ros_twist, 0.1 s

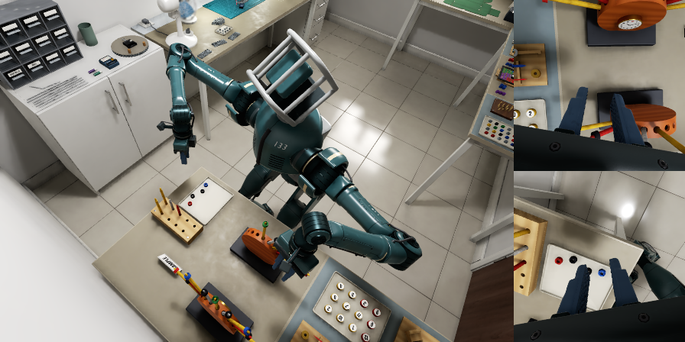R 362 -205 146, 12 7 -99, -66 -74 -13, 27. L 373 369 242, 34 0 -94, -1 -100 0, 30. Base. Camera 610 473 1036, -40 -42 -81, -78 62 7

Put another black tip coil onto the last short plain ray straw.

right_twist: {linear: {x: -0.008, y: 0.096, z: -0.057}, angular: {x: -0.12, y: 0.11, z: 0.72}}
right_gripper: {position: 0.027}
left_twist: {linear: {x: -0.007, y: 0.005, z: -0.008}, angular: {x: 0.00, y: 0.00, z: 0.00}}
left_gripper: {position: 0.030}
cmd_vel: {linear: {x: 0.000, y: 0.000}, angular: {z: 0.00}}
